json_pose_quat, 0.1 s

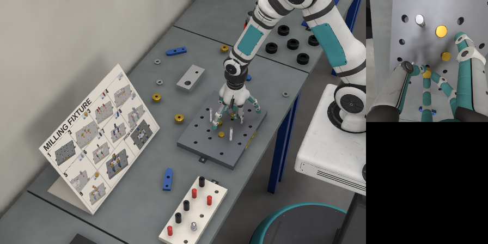R 458 -55 60, 0 0 -100, 76 -65 1, 16, tips 0 -15 145, 89 -29 145, 9 13 146, -10 13 145, -89 -29 145. Base. Camera 43 1153 1497, 30 -58 -76, -90 -43 -2
{"arm": {"position": [0.458, -0.055, 0.060], "rotation": [0.002, 0.909, 0.416, 0.001], "gripper": 0.016, "thumb": [0.000, -0.015, 0.145], "index": [0.089, -0.029, 0.145], "middle": [0.009, 0.013, 0.146], "ring": [-0.010, 0.013, 0.145], "little": [-0.089, -0.029, 0.145]}, "base": [0.000, 0.000, 0.000]}

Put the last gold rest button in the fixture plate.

{"arm": {"position": [0.458, -0.055, 0.059], "rotation": [-0.002, 0.909, 0.416, 0.007], "gripper": 0.001, "thumb": [0.000, 0.004, 0.132], "middle": [-0.003, -0.004, 0.134], "ring": [0.001, -0.002, 0.134]}}
